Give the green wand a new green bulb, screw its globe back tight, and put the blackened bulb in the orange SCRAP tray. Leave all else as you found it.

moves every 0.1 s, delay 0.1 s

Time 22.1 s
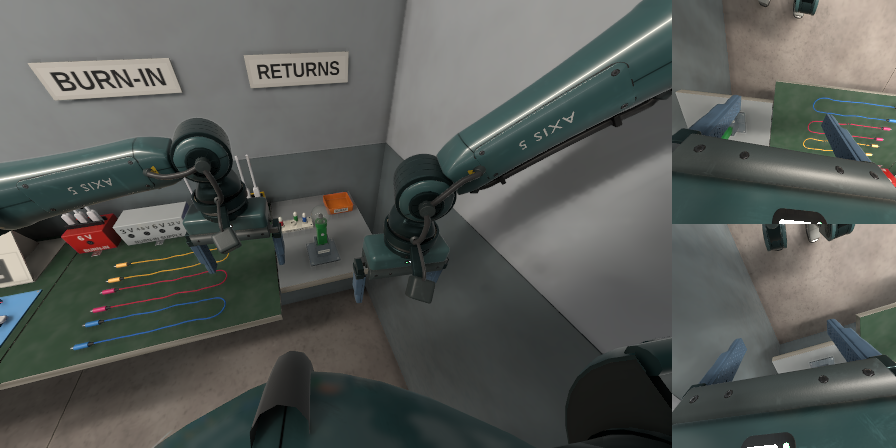C542 R526595309500600501401500485110e579488297 L461589318499600499401499485110e394540287

hold
B502502501
B508506503
B516511506
B524517509
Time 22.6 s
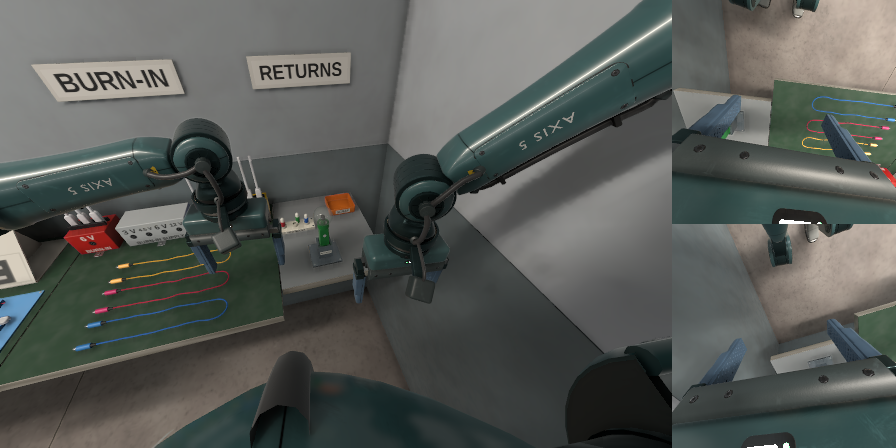C542 R526595309500600501401500485110e580488295 L461589318499600499401499485110e395540286

B530523511
B535528513
B540531515
B544533517
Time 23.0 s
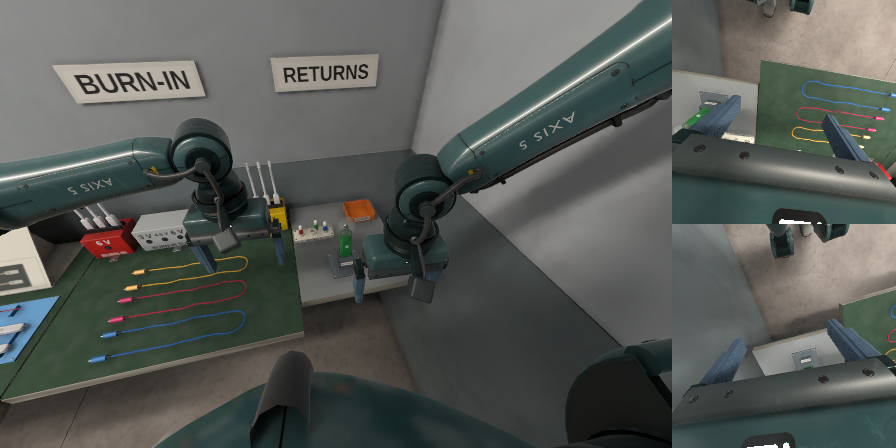C542 R526595309500600501401500485110e579488297 L461589319499600499401499485110e393540287

B546535518
B547536518
B547536517
B544534517
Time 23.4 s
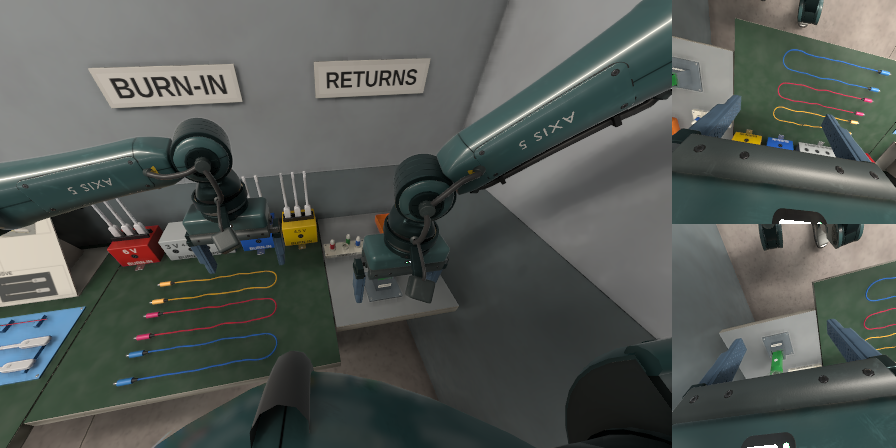C542 R526595309500600501401500485110e582488294 L461589318500600499401499485110e396540285

B541532516
B537528514
B532524512
B526520510
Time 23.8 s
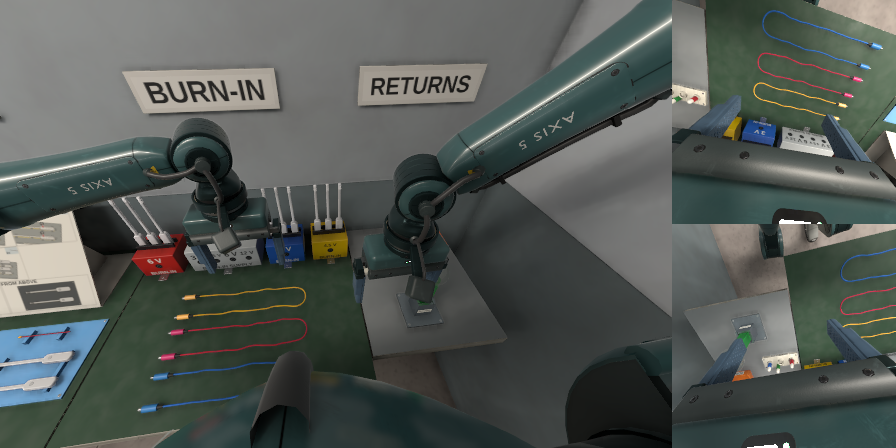C542 R526595309500600500401500485110e579488296 L461589318500600499401500485110e394540286

B519514507
B512508504
hold
hold
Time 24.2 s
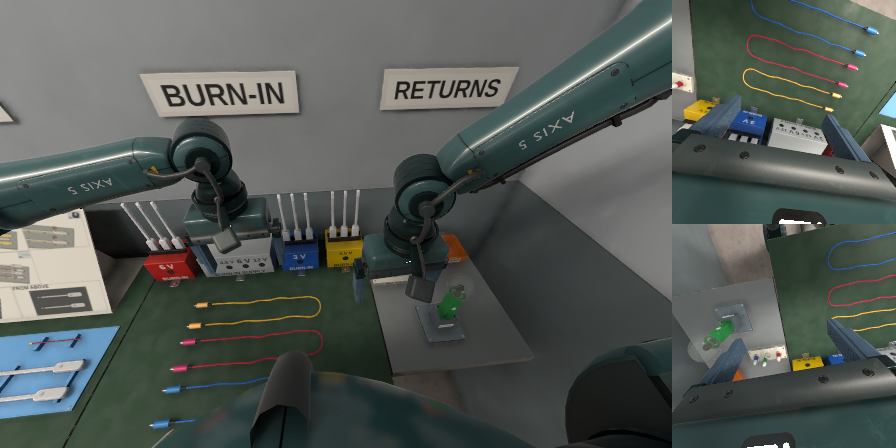C542 R526595309500600500401500485110e579488296 L461589318500600499401500485110e394540286

hold
hold
hold
R505500502500518500466e513508503 L507504500498497497460
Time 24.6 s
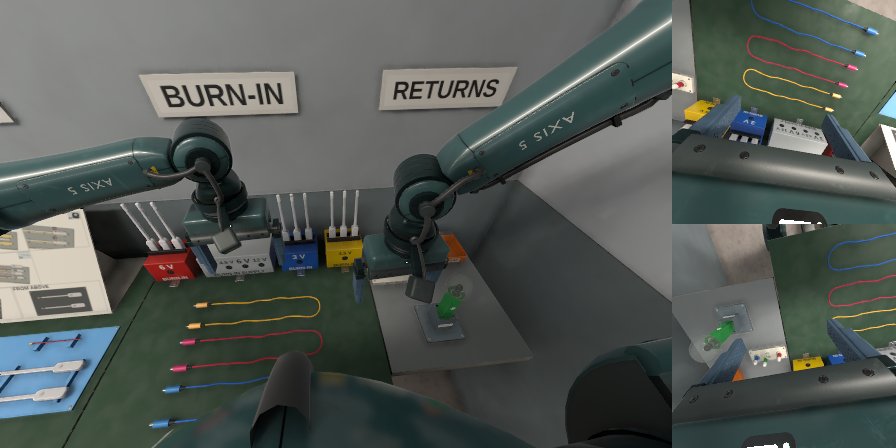C542 R526595309500600501401500489109e579488296 L461589318500600499401500484110e394540287

R511500503500537500500e527518505 L517508499495494493460
R513501505500545500500e534526506 L529514499491489489460
R513501506500547500500e536532505 L538519499488485485460
R513500505500548500500e536536503 L544521498487483483465
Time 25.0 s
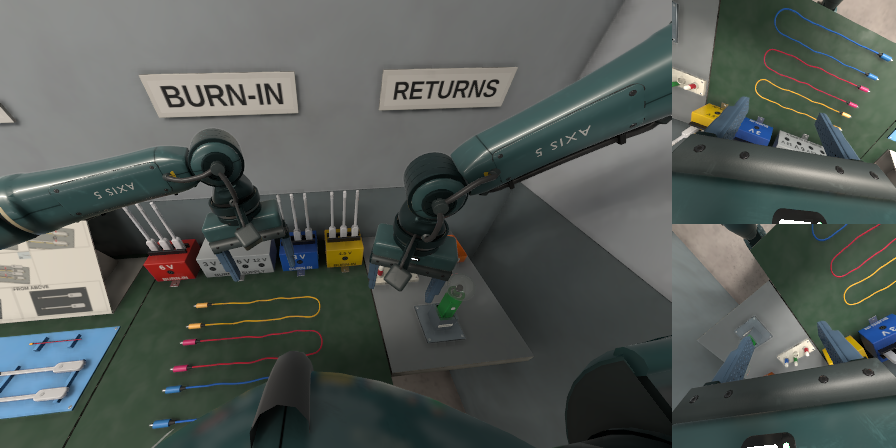C542 R532595311500600500416500554076e592499299 L475596318520597486407514465077e397546289

R514500505500549500500e535539501 L546521498487482482500
R514500505500549500500e532541500 L547522499487482481500
R514500505500549500500e526535497 L547522500486482481500
R514501505500549500500 L547521501486481481500
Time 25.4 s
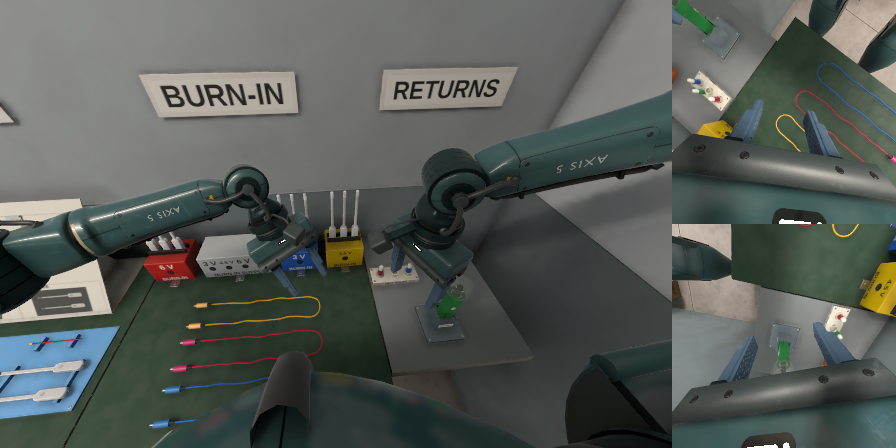C542 R537595313500600500467500594076e606516298 L493604317547585477424526440055e403560291

R514501505500549500500 L547520501486481481500
R513500505500549500500e513511491 L546520501486482481500
R513500505500549500500 L546520502487481481500
R514501505500549500500 L546520503487481482500
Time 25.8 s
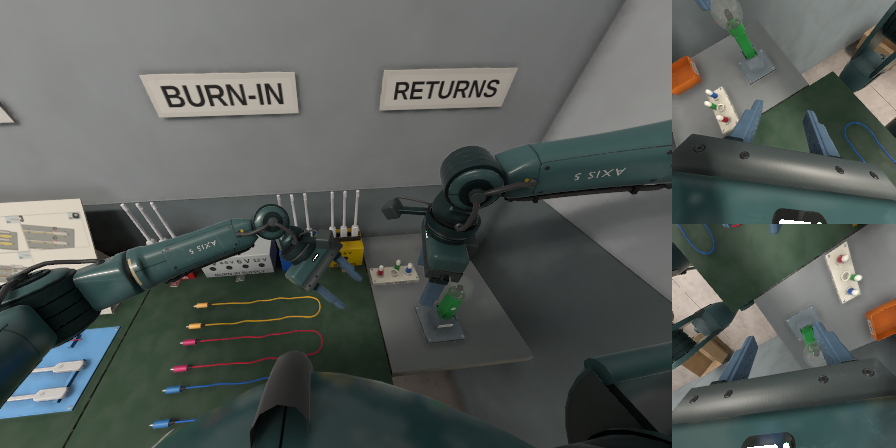C542 R543596315500600500540500592076e613521294 L514613318575563478453527416055e411577288

R513500505500548499500 L545519503487482482500
R513500504499548500500e509512492 L545519503487481481500
R514501505500548500500e512513490 L544519504487481481500
R514501505500549500500e509507490 L544518505487481481500
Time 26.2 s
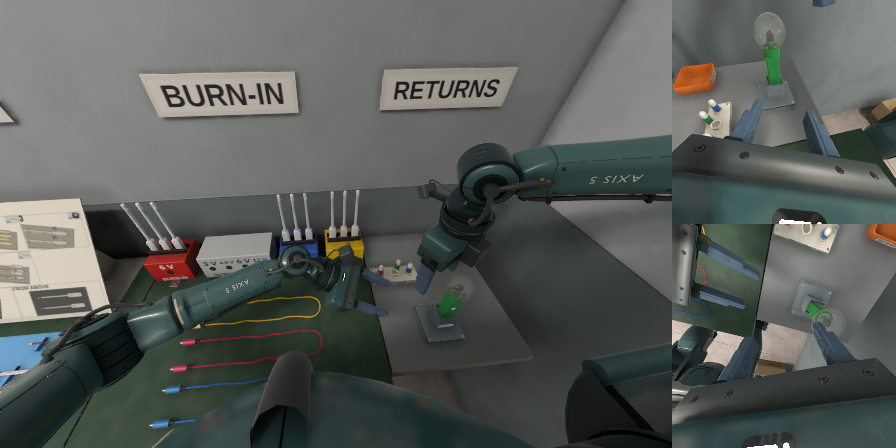C542 R550596317500600500591500540076e618525290 L534621319593536491485516403055e422594281

R513501505500549500500e507503491 L544517506487482482500
R513502505500549500500e507504491 L541517505490486486500
R514502505500548500500e509509490 L537516504493490491500
R514502505500548500500e508512491 L529512503
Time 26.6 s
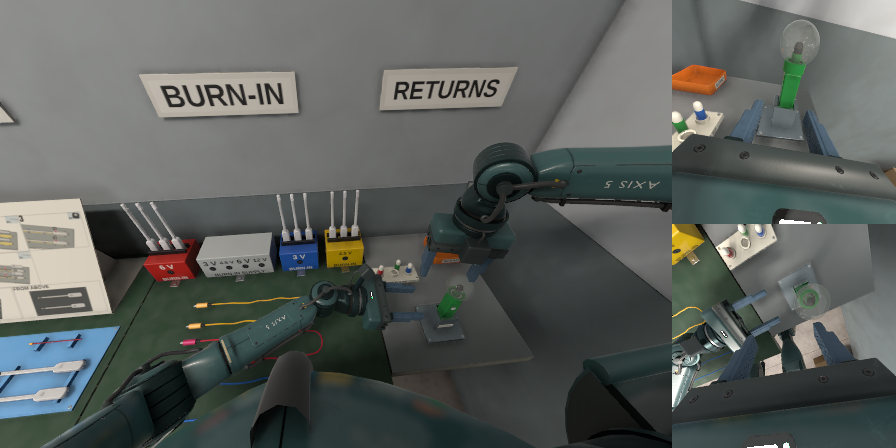C542 R556596320499600500595501467076e621527285 L552628322599515508508501400055e442606270

R513503504499548499500 L518507502499498499500
R513504505499549499500 L508503501
R513504505500549500500
R513504505500548500500
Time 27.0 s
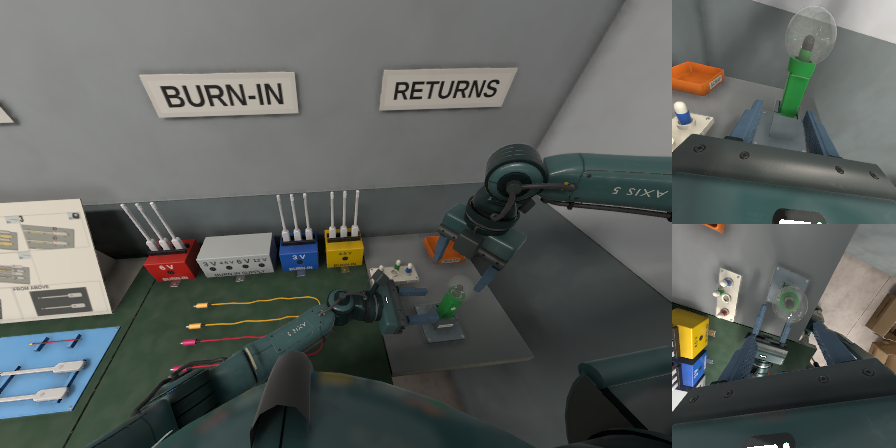C542 R562598322500600500547500412076e624531282 L557630322599514510510500400055e447607269

R513504504500548500500e503502493
R512505504500545500500
R509504504500539500500
R506503502500524500500 L500500500
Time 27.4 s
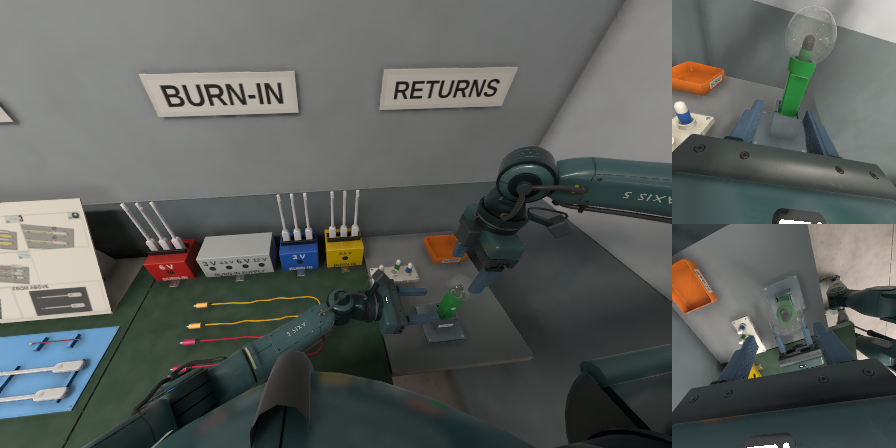C542 R567600324500600500478500402076e626533279 L557630322599514510510500400055e447607270

hold
hold
hold
R499507498500500500500 L508500498
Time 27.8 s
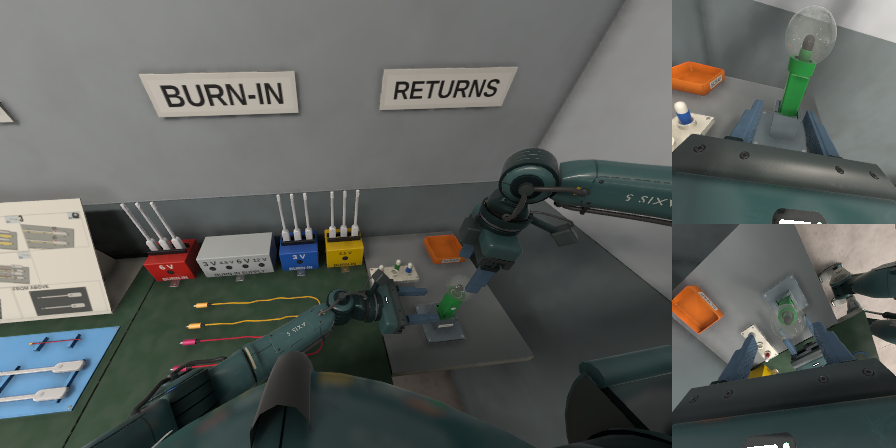C542 R567600324500600500475500403076e626533278 L557630322599514510510500400055e447607270

R499516496500502500500 L515500495
R500525496500503500500 L521501495
R500529498 L523502498
R500525499500501500500 L522503500
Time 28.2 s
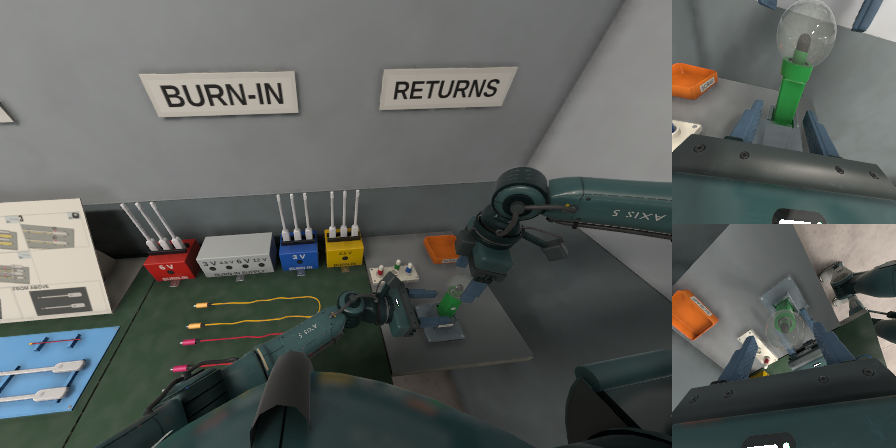C542 R567610322500600500473500404076e626535280 L566630321599514510510500400055e455606270

R500517500e498509504 L517503501
R500509500 L509501501
hold
hold
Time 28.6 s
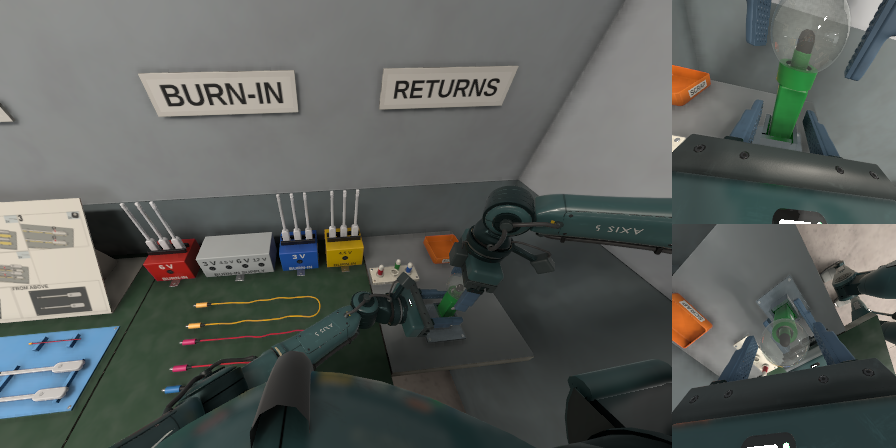C542 R567615322500600500472500404076e625537280 L570631321599514510510500400055e460605270

R500499500500500500474 L500500500500500500466
hold
hold
R500500500
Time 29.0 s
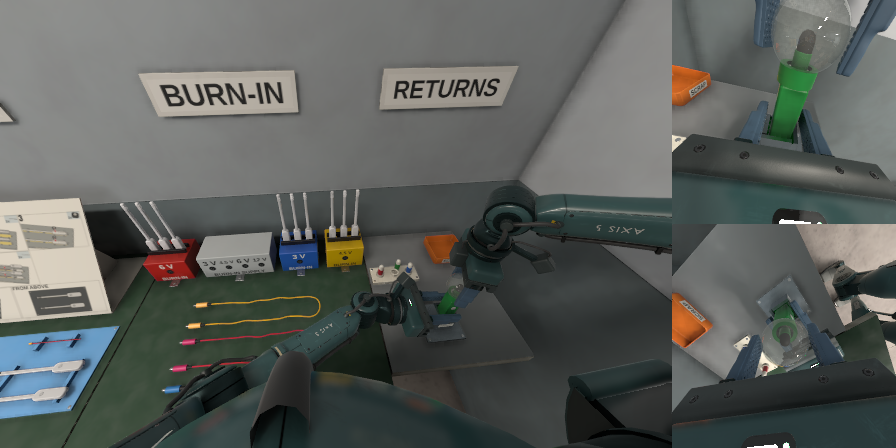C542 R567614322500600500472500404056e625537280 L570631321599514510510500400034e460605270

hold
hold
R500500500500500500493
R500500500500500500504 L500500500500500500493
L500500500501500500504
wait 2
L500500499500500500500
hold
L500500500
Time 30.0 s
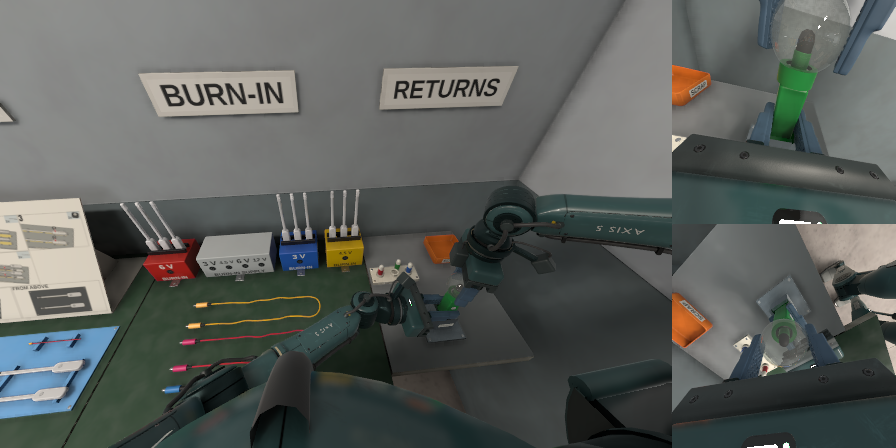C542 R567614322500600500472500404055e625537280 L570631321599514510510500400027e460605270

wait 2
R500500501500489500500
R500500501500476500500
R500500500500461500500
R500500500500450500500
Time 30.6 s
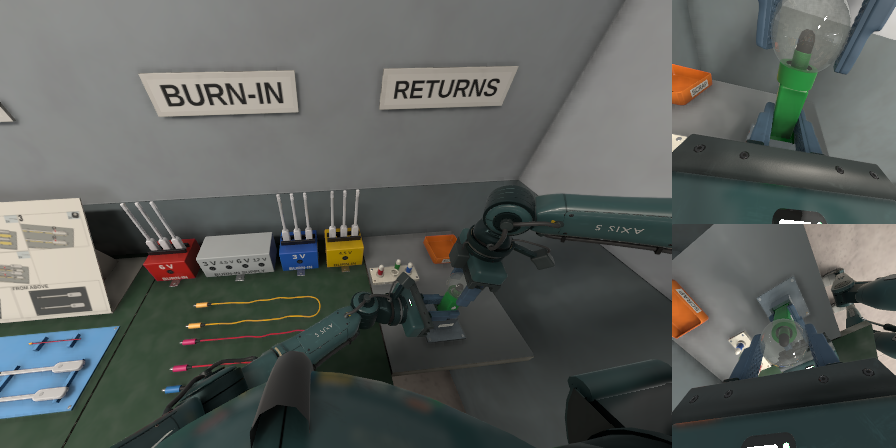C542 R567614322500600500496500400055e625537280 L570631322598514511511499401026e460605270

R500500500501446500500
R500500500501445500500e500497500
R500500500501445500500
R500500501501445499500
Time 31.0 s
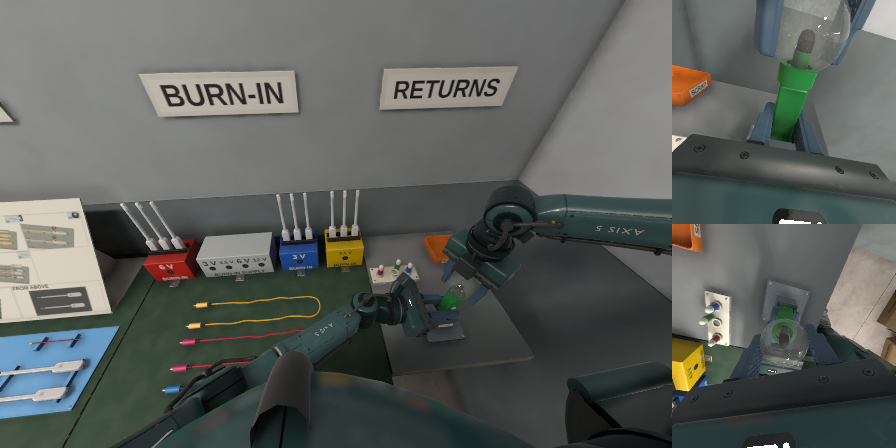C542 R567615322500600500570500429055e625538280 L570631321599514510510500400026e460605270

R500500500501446500500
R500500500500446500500e500498500
R500500500500446500500
R500500501500445500500
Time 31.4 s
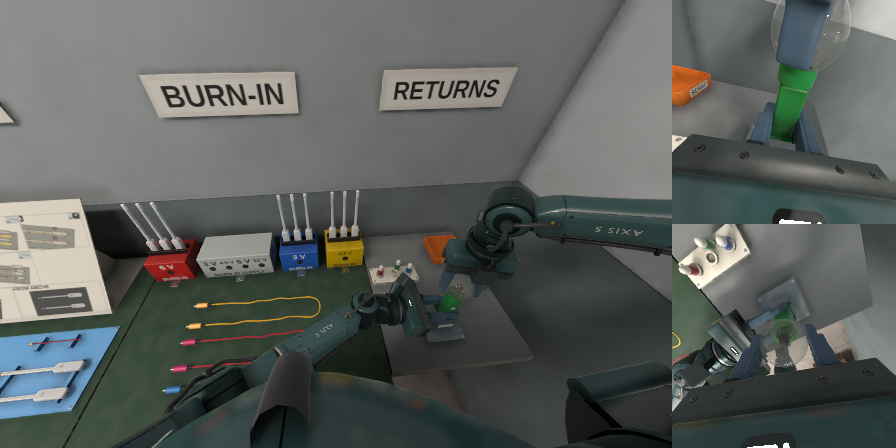C542 R567615322500600500599500514055e625537280 L570631321599514510510500401026e460605270

R500500501501445500500
R500500500501446500500
R501500500501446500500
R501500501501445500500
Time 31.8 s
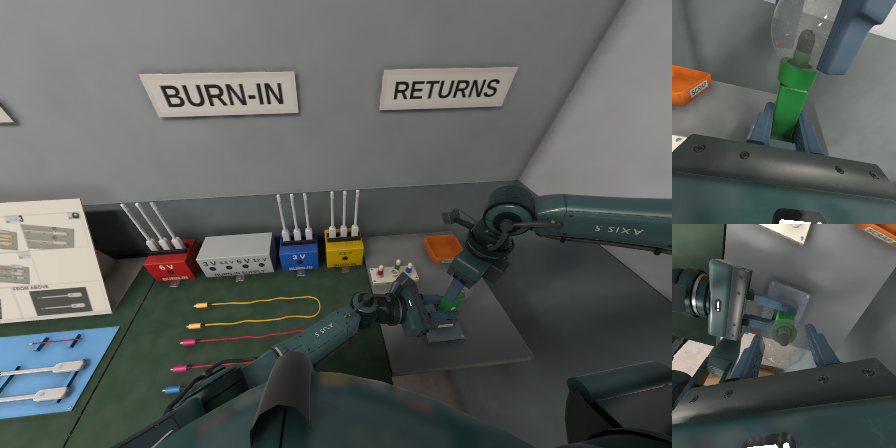C542 R567615322499600500557501582055e626538280 L570631321599514510510500401026e460605270

R500500501501445500500
R500500501501445499500
R500500501501446500500e499498501
R500500501501446500500
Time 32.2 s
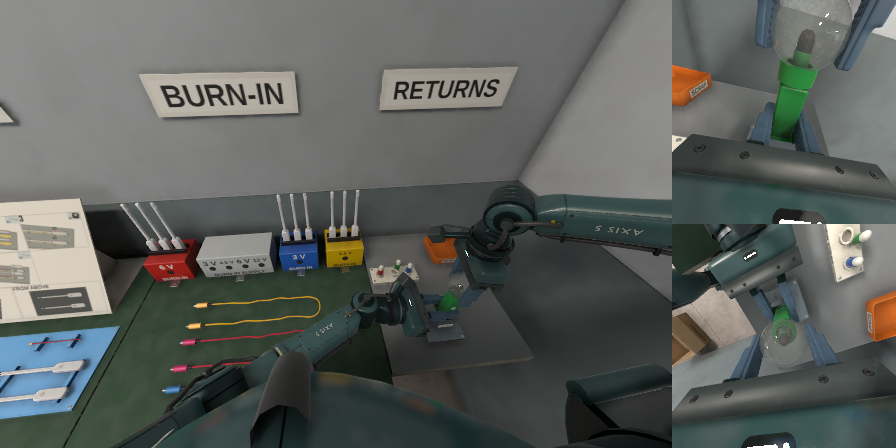C542 R567614322500600499478501598055e625538280 L570631321599514510510500401026e460605270

R500500501502445500500
R500500501501445501500
R500500501501445501500e499498500
R499500501501446501500
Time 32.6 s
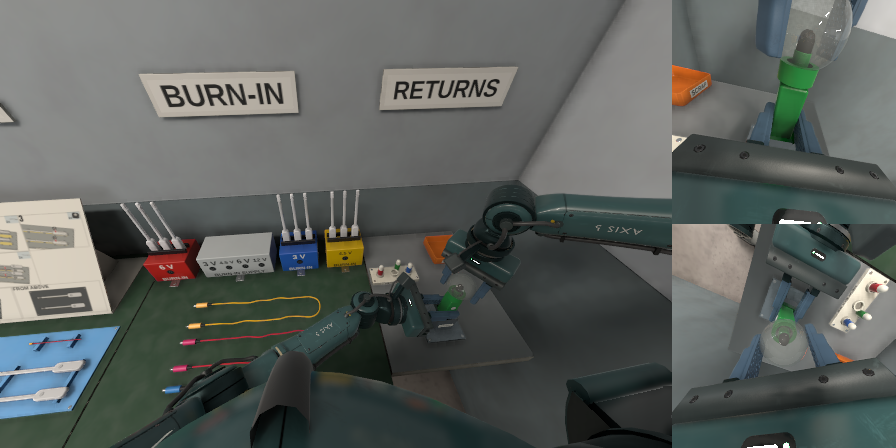C542 R567614322500600499418501558055e625538280 L570631321598514510510500401026e460604270

R499500501501446501500
R499500501501446501500
R500500500501445501500e501498498
R500500500501447501500
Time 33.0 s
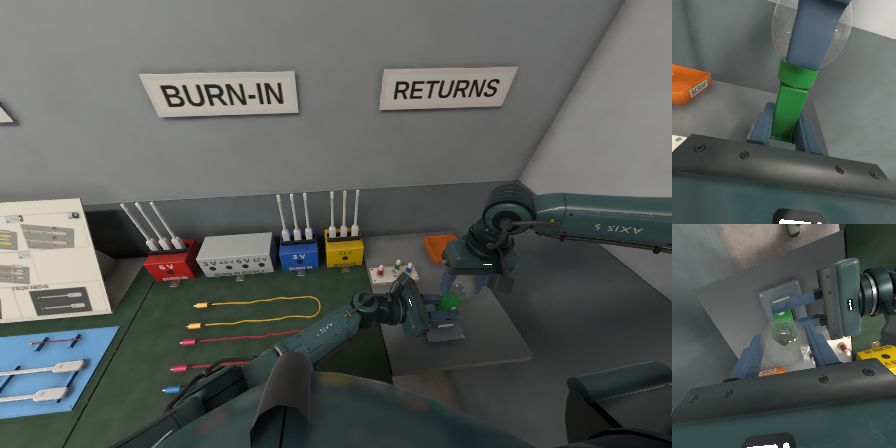C542 R567614322501600500402500479055e625537280 L570631321598514510510500400026e460604270

R499500500500457501500
R500500500500469500500
R500500500500483500500
hold
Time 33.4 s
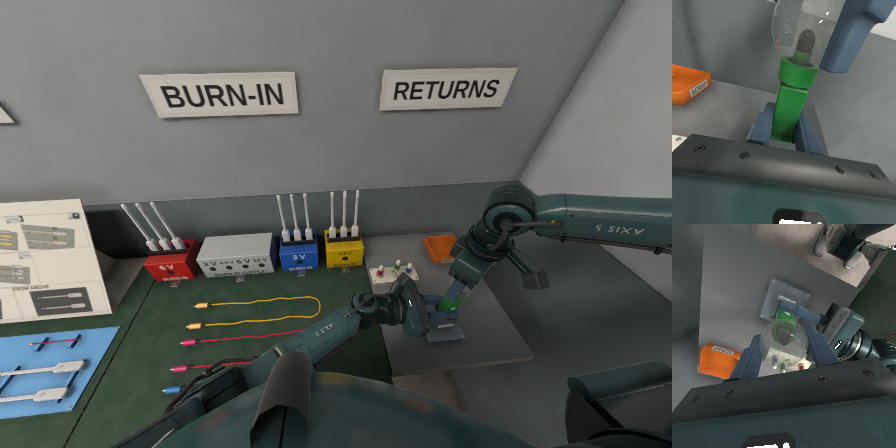C542 R567614322500600500429500429055e625538280 L570631321599514510510500401026e460605270

hold
R500500500500500500510
R500500500500500500509
hold
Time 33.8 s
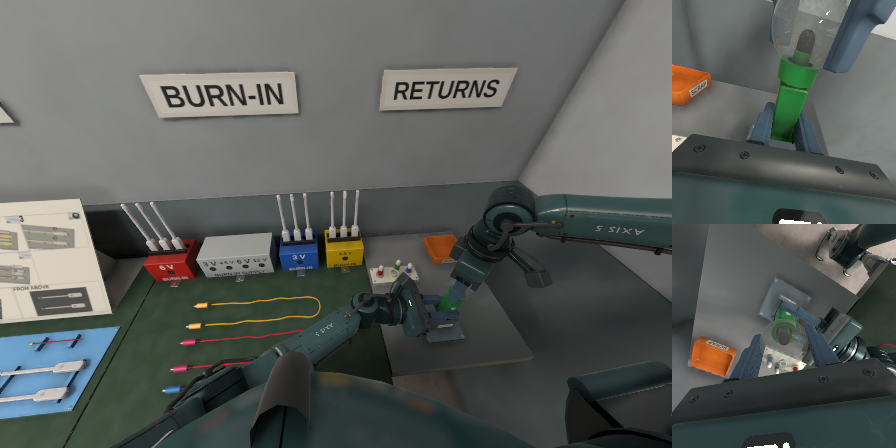C542 R567614322500600500431500428061e625538280 L570631321599514510510500400026e460605270

hold
R500500500500502500500
R499500500500511500500
R499500501500523500500
